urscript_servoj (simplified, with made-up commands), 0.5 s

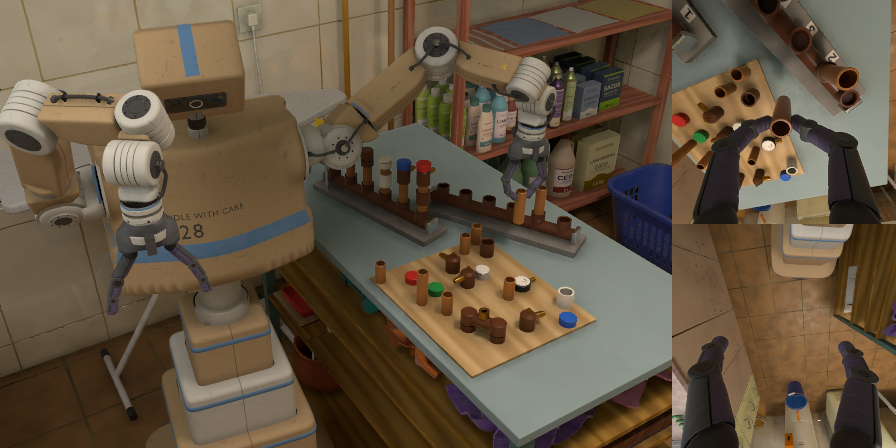R joints 149 3 -121 77 -84 60 60, 383 -143 1116, 0 0 -100, 0 100 0, 126, tips 0 -74 146, 0 74 147. L joints 21 126 -53 77 -69 41 -37, 109 711 959, 0 -3 -100, 15 99 -3, 16, tips 0 14 144, 0 -19 145. Torso joints 424. Base. Camera 1363 -180 1826, -80 28 -53, 35 94 -4
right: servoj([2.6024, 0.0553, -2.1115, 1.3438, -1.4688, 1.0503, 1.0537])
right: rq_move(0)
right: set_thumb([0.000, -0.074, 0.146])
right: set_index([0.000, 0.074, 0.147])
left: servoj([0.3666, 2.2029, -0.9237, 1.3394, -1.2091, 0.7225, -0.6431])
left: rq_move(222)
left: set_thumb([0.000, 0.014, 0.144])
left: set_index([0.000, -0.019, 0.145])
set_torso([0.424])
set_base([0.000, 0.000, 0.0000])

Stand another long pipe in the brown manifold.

right: servoj([2.6016, 0.0530, -2.1136, 1.3409, -1.4682, 1.0505, 1.0524])
left: servoj([0.5408, 2.3279, -1.2999, 1.3072, -1.1633, 0.8148, -0.9205])
left: rq_move(252)
left: set_thumb([0.000, -0.024, 0.117])
left: set_index([0.000, 0.036, 0.100])
set_base([0.000, 0.000, -0.0002])
